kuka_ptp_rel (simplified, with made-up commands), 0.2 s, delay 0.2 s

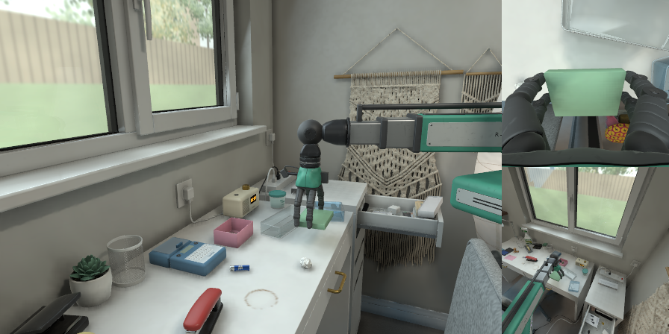R joints -60 61 61 0 -90 105, 351 520 80, -1 0 -100, 71 -71 0, 114, tips 18 -66 147, 18 65 147, -18 65 147, -18 -65 147. Torso joints 746. Camera -481 993 446, 92 -32 -22, -34 -94 -3

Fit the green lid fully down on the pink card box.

GRIP(110.6)
